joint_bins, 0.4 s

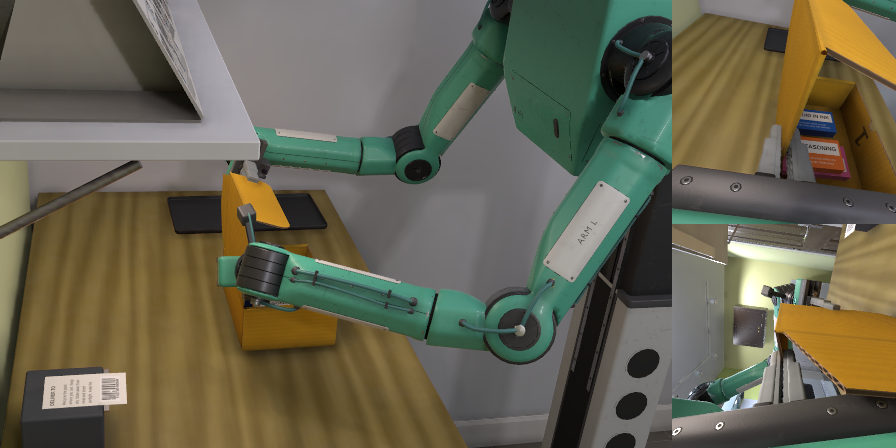R joints 18 19 -1 77 110 -92 -13, 582 -202 231, 2 100 3, 30 2 -95, 1. L joints 28 11 -31 75 80 -70 106, 615 -23 141, 0 -88 -47, -100 1 -1, 7. Torso joints 868. Base. Camera 822 1290 862, -24 -87 -42, -97 22 9

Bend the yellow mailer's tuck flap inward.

127 132 125 134 131 133 173 94 128 128 128 128 128 128 128 17 128 128 128 128
